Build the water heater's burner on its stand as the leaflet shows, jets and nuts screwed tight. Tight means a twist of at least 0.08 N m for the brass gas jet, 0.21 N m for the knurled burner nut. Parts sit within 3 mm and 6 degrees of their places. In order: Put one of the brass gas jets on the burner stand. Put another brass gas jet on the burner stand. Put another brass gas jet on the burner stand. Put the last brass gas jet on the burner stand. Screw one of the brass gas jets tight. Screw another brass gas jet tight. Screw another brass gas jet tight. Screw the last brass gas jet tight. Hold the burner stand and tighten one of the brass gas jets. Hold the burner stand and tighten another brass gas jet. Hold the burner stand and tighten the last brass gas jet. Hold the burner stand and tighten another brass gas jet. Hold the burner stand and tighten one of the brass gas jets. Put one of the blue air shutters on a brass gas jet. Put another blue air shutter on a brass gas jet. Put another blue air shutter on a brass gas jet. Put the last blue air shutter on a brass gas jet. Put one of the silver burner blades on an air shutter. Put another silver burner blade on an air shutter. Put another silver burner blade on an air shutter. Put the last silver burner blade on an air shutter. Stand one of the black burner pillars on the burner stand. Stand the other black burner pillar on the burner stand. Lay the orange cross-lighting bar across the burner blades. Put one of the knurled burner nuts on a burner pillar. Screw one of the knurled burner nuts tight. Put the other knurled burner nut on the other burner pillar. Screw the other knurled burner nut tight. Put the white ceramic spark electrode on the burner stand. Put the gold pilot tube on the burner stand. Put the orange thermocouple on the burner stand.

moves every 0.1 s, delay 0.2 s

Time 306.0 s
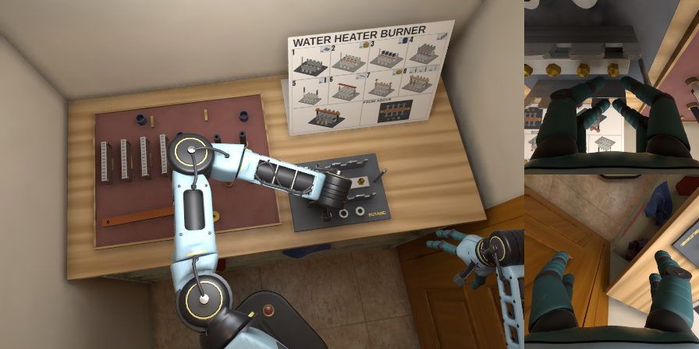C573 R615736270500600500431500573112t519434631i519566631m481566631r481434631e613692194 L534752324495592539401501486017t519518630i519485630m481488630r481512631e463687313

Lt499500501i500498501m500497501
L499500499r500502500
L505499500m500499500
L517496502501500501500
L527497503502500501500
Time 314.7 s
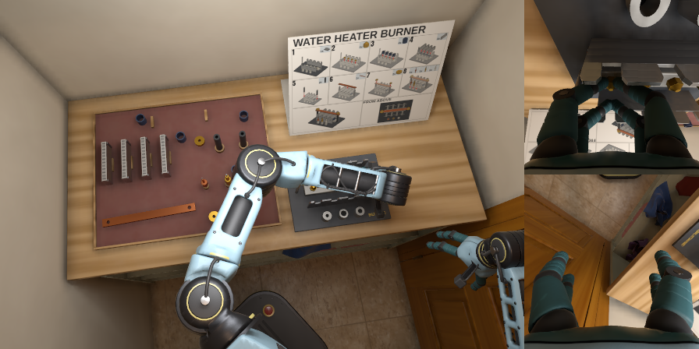C573 R615736270500600500432500573112t519434631i519566631m481566631r481434631e613692194 L567757328496593537401500490004t519509629i519488629m481496630r481505630e494692310

L501503509494516500500t500483490i500528482m500529478r500470478
L501502509497512501500t500495498i500510496m500511494r500489494
Lt500503501i500497501m500499500r500501500
Lt499506501i500497500m500496500r500502500
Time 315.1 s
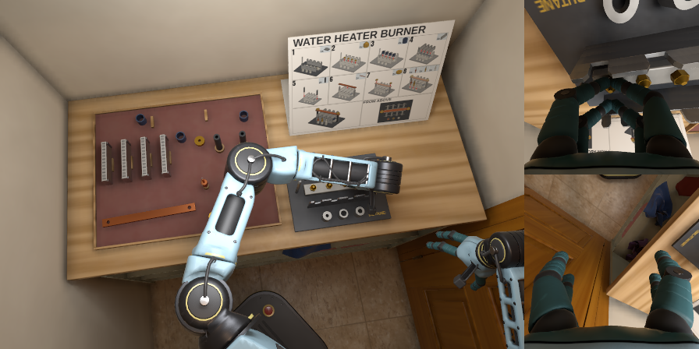C573 R614736270500600500431500573112t519434631i519566631m481566631r481434631e613692194 L567758327503596528400501507000t520506628i519489629m481496630r481506630e491692311

Lt499507501i500496500m500494500r500504500
Lt499509501i500493501m500486500r500508500
Lt499508501i500493501r500508500
Lt499509502i500492502m500489501r500507500
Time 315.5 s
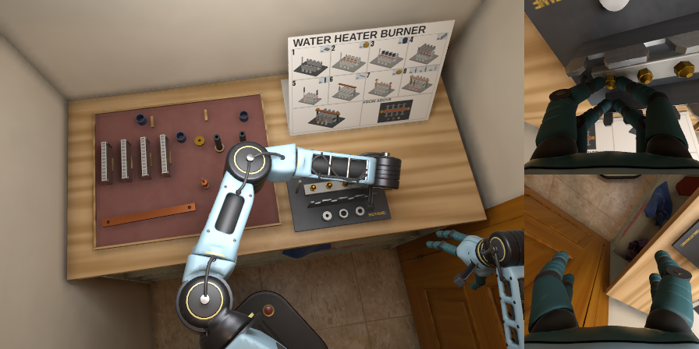C573 R615736270500600500431500573112t519434631i519566631m481566631r481434631e613692195 L568758329503596528400500510014t519514629i519484629m481490630r481511631e491692311

L499502499501499500500t499508502i500492502m500492501
L499497498505492500500t500504502i500498502m500495501r500506501
L498491497509485500500t500498500i500504499m500506498r500497499e508493499
L498484497511481500500t500489496i500517494m500518493r500486494
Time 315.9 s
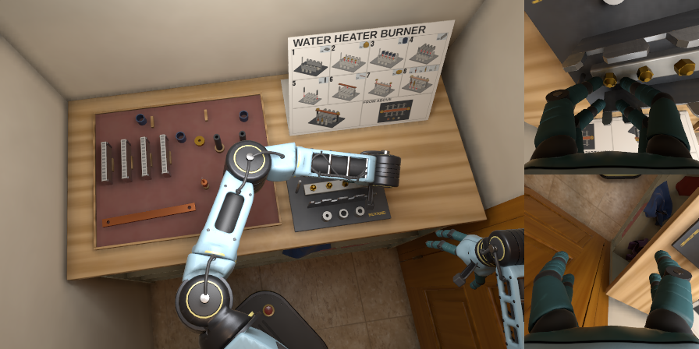C573 R614736270500600500431500573112t519434631i519566631m481566631r481434631e613692195 L567758330503596528400500508023t518519630i519480630m481483630r481514630e491692311

L498480497511482500500t500482493i500527488m500528487r500475488
L498484497508488501500i500521490m500520490r500481490
Lt500509505i500488506m500488505r500512505
Lt500510505
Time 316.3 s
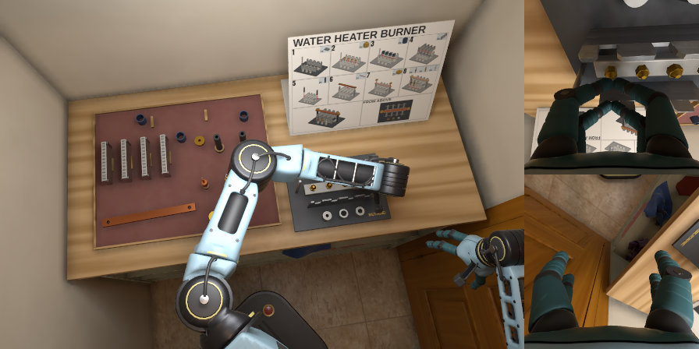C573 R615736270500600500432500573112t519434631i519566631m481566631r481434631e613692194 L567753329496593538401500489000t518508626i519496625m481495626r481505626e493689311

hold
hold
hold
L496478502499500500500t500497499i500504499m500504499r500496499
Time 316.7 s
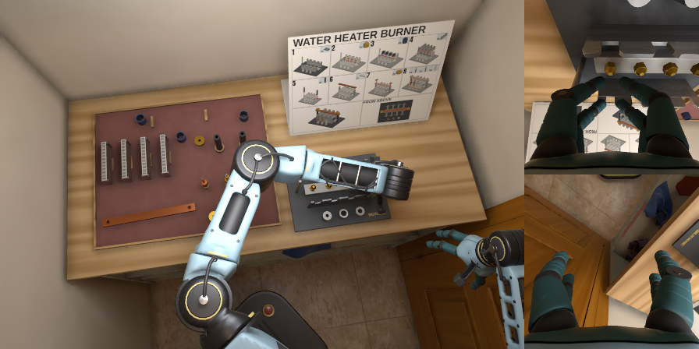C573 R615736270500600500432500573112t519434631i519566631m481566631r481434631e613692194 L567751329494591540401500486018t518517631i519483631m481483631r481517631e495689310

L489458506t500493497i500511496m500511496r500489496
L470452518496499499500t500497499i500505498m500505498r500495498
L449464530493498499500t500494498i500510496m500510496r500490496
L432484541490498499500t500502502i500495502m500495502r500505502e435490510
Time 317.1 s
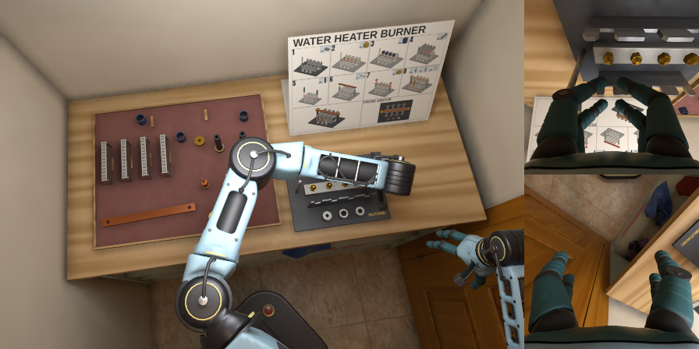C573 R615737270500600500431500573112t519434631i519566631m481566631r481434631e613692194 L564742331494592539401500486007t518513629i519490629m481490629r481510629e491685312

L424500546488498499500
L421510548488498498500
L420514548488497498500i500497501
L419514548489497498500
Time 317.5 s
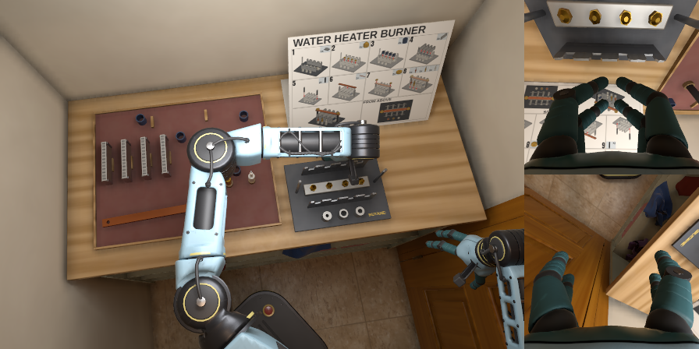C573 R614736270500600500431500573112t519434631i519566631m481566631r481434631e613692194 L541739344496596527401500484012t518514631i519486631m481486630r481514631e469683314

L419515548489497499500
L420514548489498499500
L421515548489498498500
L423515546489498498500
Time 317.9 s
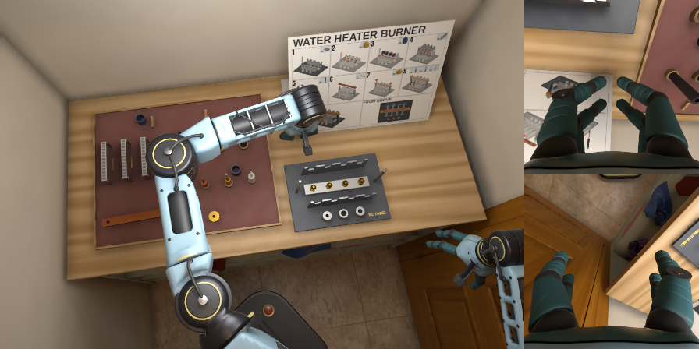C573 R614736270500600500432500573112t519434631i519566631m481566631r481434631e613692194 L518743358497599516402500481013t518514631i519485631m481485631r481515631e455683312

L429517543490498498500e496501498
L442520534493498499500e504501502
L459522524495499499500e509504503
L476518513498499500500
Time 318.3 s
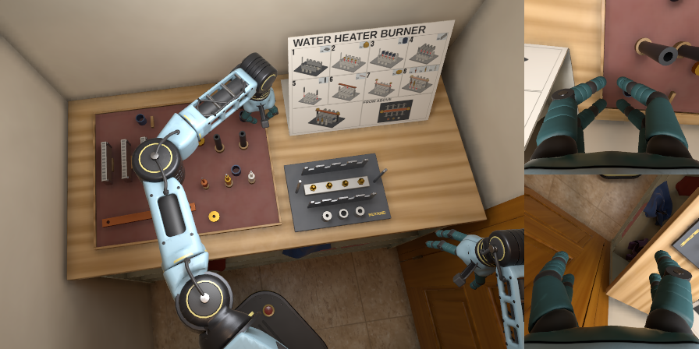C573 R614736270500600500432500573112t519434631i519566631m481566631r481434631e613692194 L494748372500600503402501479013t518514631i519485631m481485631r481515631e448684309

hold
hold
hold
hold
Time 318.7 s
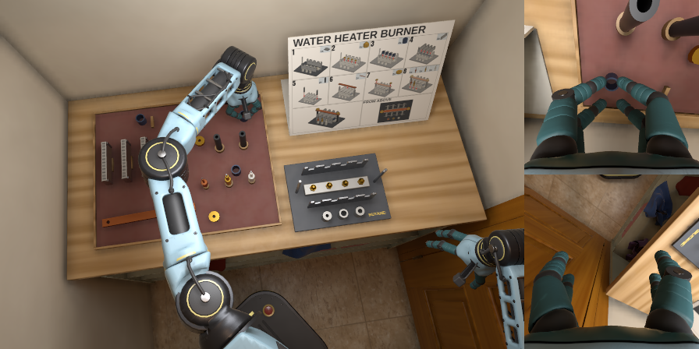C573 R614736270500600500431500573112t519434631i519566631m481566631r481434631e613692194 L485754377501600500402500478013t518514631i519485631m481485631r481515631e450685310

hold
hold
L501500498
hold
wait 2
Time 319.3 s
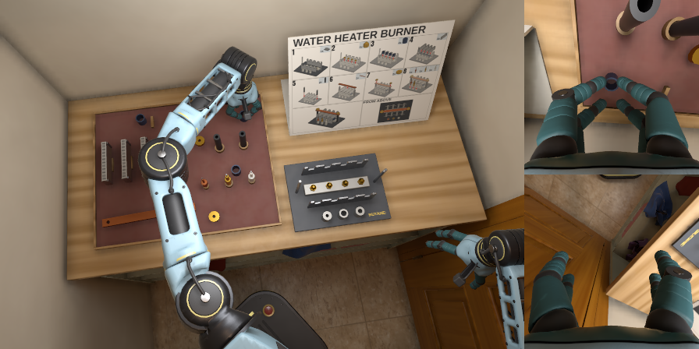C573 R614736270500600500431500573112t519434631i519566631m481566631r481434631e613692194 L485754377500600500402500478013t518514631i519485631m481485631r481515631e450685310

L500510500
L500520500
L500526500
L499524499
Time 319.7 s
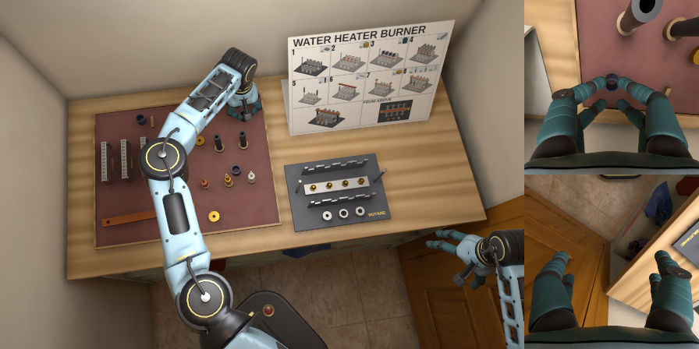C573 R614736270500600500431500573112t519434631i519566631m481566631r481434631e613692194 L485755377500600500402500478013t518514631i519485631m481485631r481515631e451685310

L499516499
hold
hold
Lt500494500i500504500m500504500r500496500
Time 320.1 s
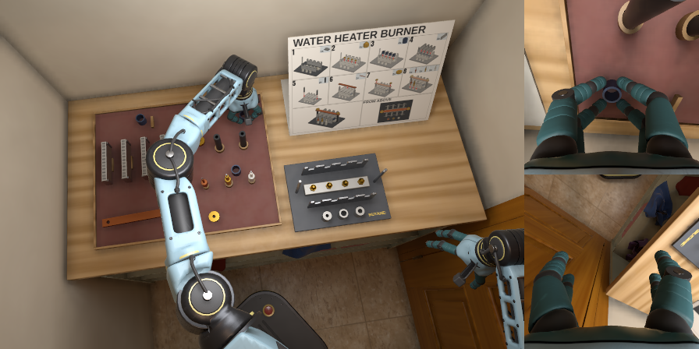C573 R614736270500600500431500573112t519434631i519566631m481566631r481434631e613692194 L485762377500600500402500478013t518514631i519485631m481485631r481515631e453688310

L500500499
Lt500494500i500504500m500504500r500495500
Lt500494500i500504500m500504500r500495500
Li500504500m500504500r500495500
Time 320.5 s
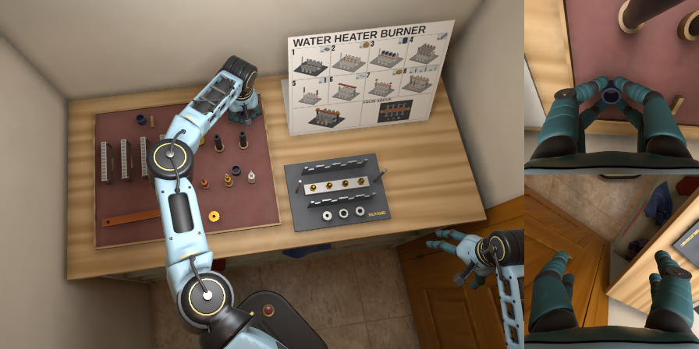C573 R614736270500600500432500573112t519434631i519566631m481566631r481434631e613692194 L485762377500600500402500478005t518509631i519488631m481488631r481512631e453688310

Lt500499499i500504500m500499500r500495500
Lt500498499i500501500m500501500r500499500
Lt500495497i500506497m500506497r500495497
Lt500494498m500508497
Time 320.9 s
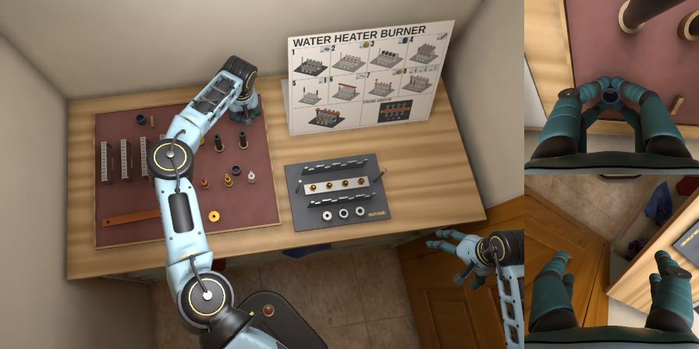C573 R614736270500600500431500573112t519434631i519566631m481566631r481434631e613692194 L486762377500600500402500478000t518506631i519491631m481489631r481507631e453688310

hold
Lr500496498
Li500505498m500503499r500497499
hold
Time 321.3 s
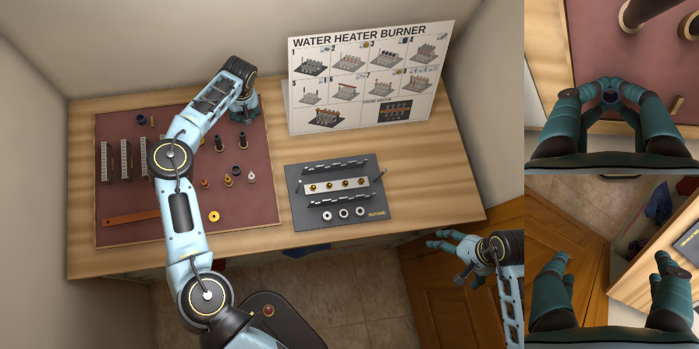C573 R614736270500600500431500573112t519434631i519566631m481566631r481434631e613692194 L486762377500600500402500478000t519504631i519491631m481492630r481506630e453688310

Lm500504499
hold
L500496499
L500490499i500506498m500504498r500496498
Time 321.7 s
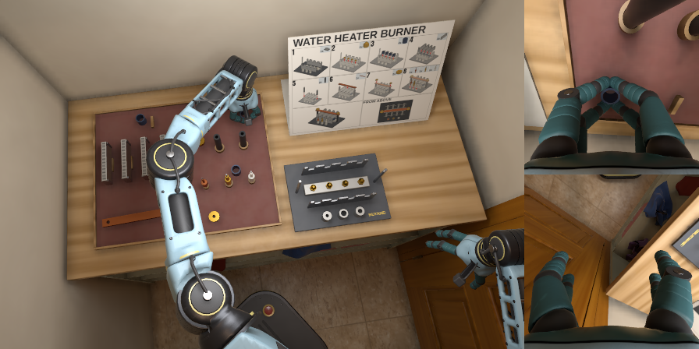C573 R614736270500600500432500573112t519434631i519566631m481566631r481434631e613692194 L486762377500600500402500478000t519504631i519491631m481493630r481506630e453688310

L500487499
L500490499
hold
hold
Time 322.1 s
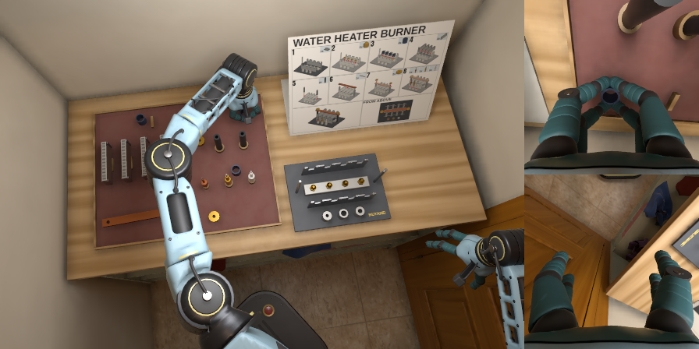C573 R614736270500600500432500573112t519434631i519566631m481566631r481434631e613692194 L486759377500600500402500478000t519504631i519491631m481493630r481506630e452687310

hold
L508486493500496500500t500497499i500504498m500503499r500497499
L519473486500490500500
L538468474500481500500
L552472464500473500500i500505498
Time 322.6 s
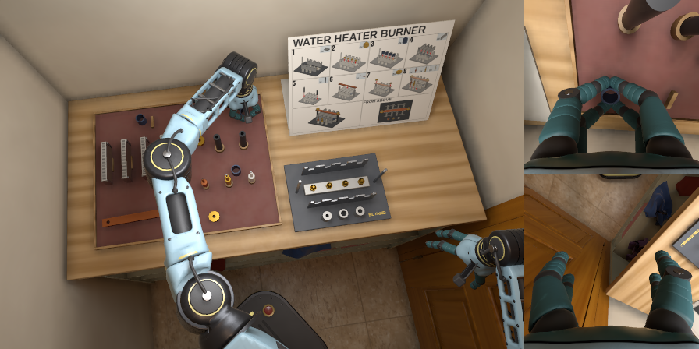C573 R614737270500600500431500573112t519434631i519566631m481566631r481434631e613692194 L487757377500600500403500476000t519504631i519491631m481493630r481506630e451686310

L564480457499467500500i500506498r500496499e510495504
L568485454499464500500t500496498m500505498r500495498e517495506
L570487453499463500500
L569488452500463500500i500507497
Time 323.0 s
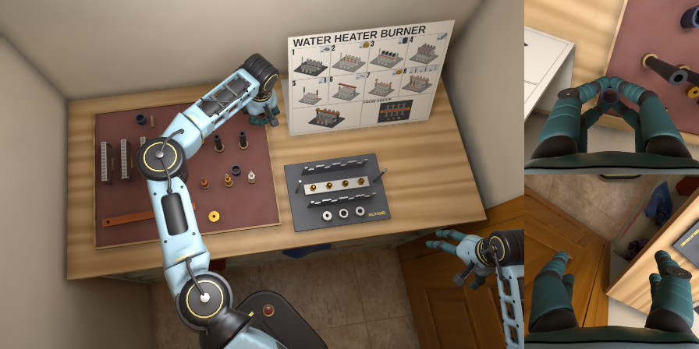C573 R614736270500600500432500573112t519434631i519566631m481566631r481434631e613692194 L500749368500600500412500453000t519504631i519491631m481492630r481507630e451685310

L570488453500463500500
L570488453500463499500
L570488453499464499500
L569488453499464499500e547498503
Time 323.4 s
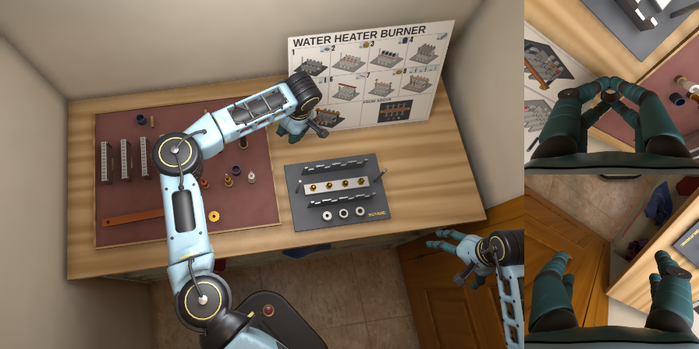C573 R614736270500600500432500573112t519434631i519566631m481566631r481434631e613692194 L523745353499600500438500422000t519504631i519491631m481493630r481506630e459684313

L569488453500464499500e551498500
L568490454500464499500e554497497
L563499457500466499500e555500494
L555511462500470499500
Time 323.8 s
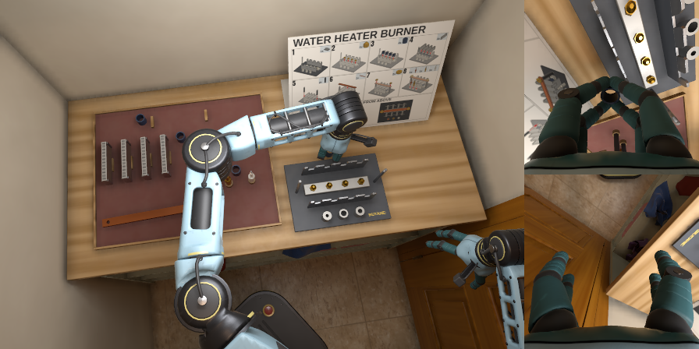C573 R615736270500600500432500573112t519434631i519566631m481566631r481434631e613692194 L546741339500600500474500403000t519504631i519491631m481493630r481506630e474684314

L538524473500479500500
L522531483500487500500
L509526492
hold
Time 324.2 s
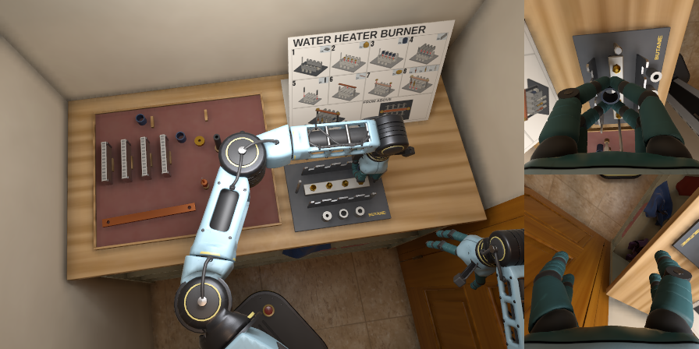C573 R615737270500600500432500573112t519434631i519566631m481566631r481434631e613692194 L566744326499600500510500401000t519504631i519491631m481493630r481506630e492686311

hold
Lt500497499i500505498m500503499r500497499
hold
hold
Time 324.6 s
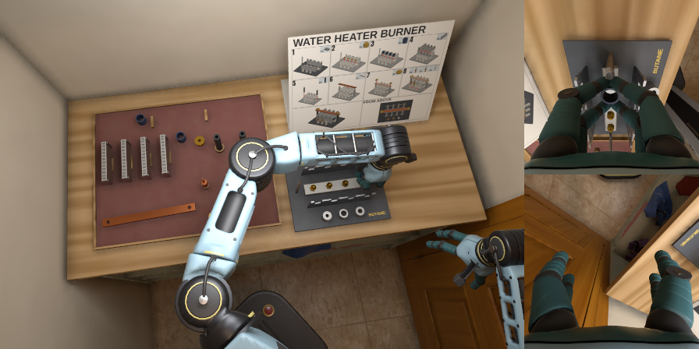C573 R615736270500600500431500573112t519434631i519566631m481566631r481434631e613692194 L568749325499600500514500401000t519504631i519491631m481493630r481506630e493687311

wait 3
L498501500
hold
hold
L499500499
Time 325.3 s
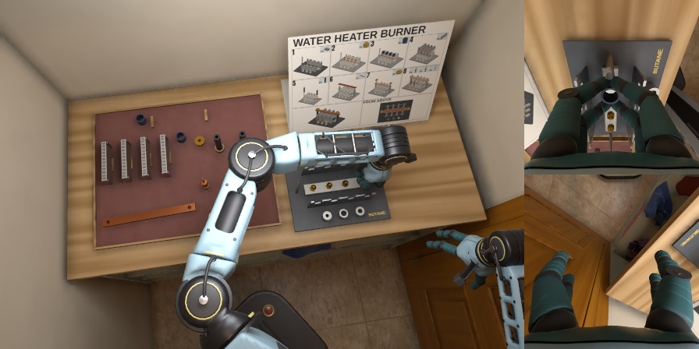C573 R615736270500600500432500573112t519434631i519566631m481566631r481434631e613692194 L568749325500600500513500401000t519504631i519491631m481492631r481506630e493688311

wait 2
L500509499501500499500
L500517498502500498500
L500524498
L499523499501500498500
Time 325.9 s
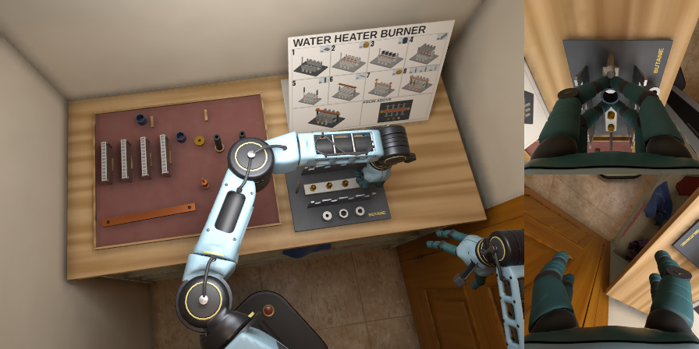C573 R615736270500600500432500573112t519434631i519566631m481566631r481434631e613692194 L568749325500600500513500401000t519504631i519491631m481492631r481506630e493688311

L499516499
L499509499
hold
hold
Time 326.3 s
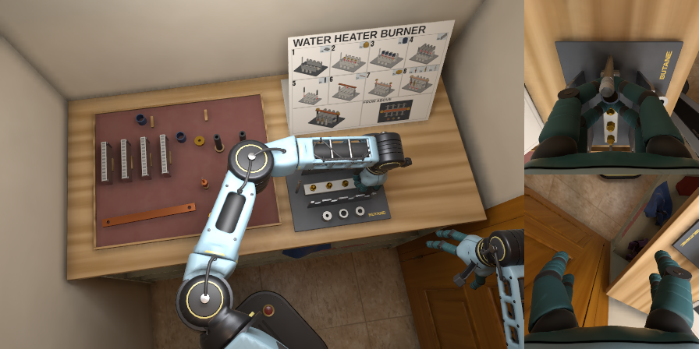C573 R615736270500600500431500573112t519434631i519566631m481566631r481434631e613692194 L568757325502600501513501401000t519504631i519491631m481492631r481506630e492691311

hold
Lt500498499i500504499m500503499r500498499
Lt500503500i500500499m500499500r500502500
Lt500509500i500496500m500495500r500506500
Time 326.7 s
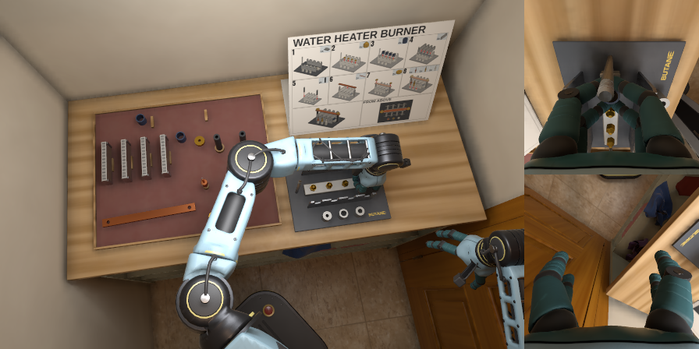C573 R615736270500600500432500573112t519434631i519566631m481566631r481434631e613692194 L568757325502600501513501401000t519504631i519491631m481492631r481507630e492691311

Lt500510500i500495500m500493500r500507500
Li500494500m500493500r500506500
Lm500495500
Li500497500m500496501r500502501
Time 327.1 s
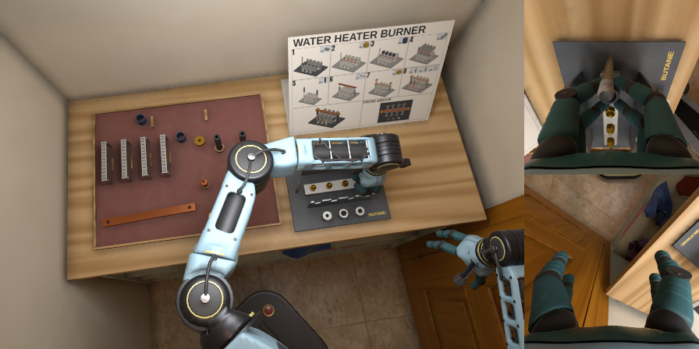C573 R615736270500600500432500573112t519434631i519566631m481566631r481434631e613692194 L568757325502600501513501401009t519513631i519487631m481488631r481512631e492691311

Li500499500m500500501
L499496499i500501500
L499489499
L500483499
L500482499
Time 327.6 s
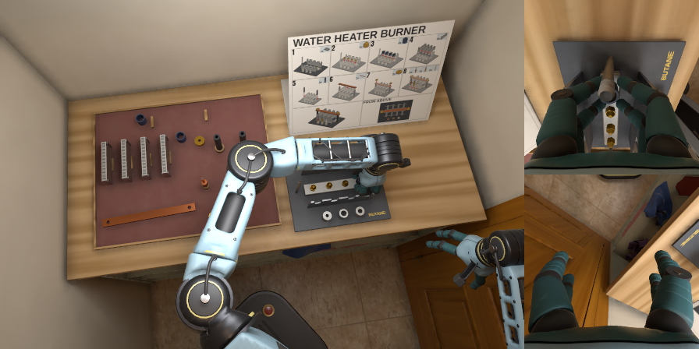C573 R615736270500600500431500573112t519434631i519566631m481566631r481434631e613692194 L568756325502600501513501401014t519515631i519485631m481485631r481515631e492691311

L500486499
L499492499
hold
hold
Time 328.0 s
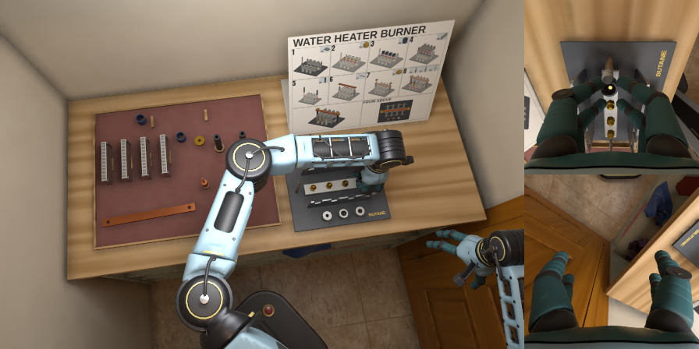C573 R615736270500600500432500573112t519434631i519566631m481566631r481434631e613692194 L568751325502600501513501401013t519515631i519485631m481485632r481515631e491689311

hold
L498479500500499500500m500502499r500498499
L494458500500498500500t500496499i500505499m500507498r500493498e495480504
L480441502500494500500t499500500i500499500m500501499r500499499
